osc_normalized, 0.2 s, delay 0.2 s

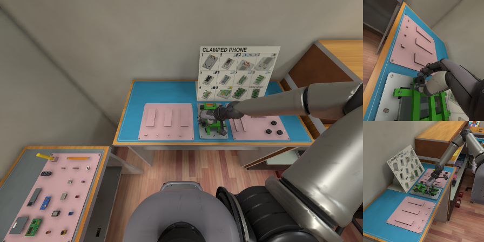R 429 -119 55, -1 0 -100, 53 85 0, 17, tips 11 24 104, 20 52 105, 5 55 105, -9 35 47. Base. Head 0 59. Camera 118 -4 602, 52 0 -86, 0 -100 0

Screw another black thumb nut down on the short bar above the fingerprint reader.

[0.000, -0.005, -0.002, -0.017, -0.005, -0.653, 0.94, 0.006, 0.002, 0.000, 0.000, 0.000, 0.000, 0.000, 0.000, 0.000, 0.000, 0.006, 0.001, 0.000, 0.000, 0.000, 0.000, 0.000]
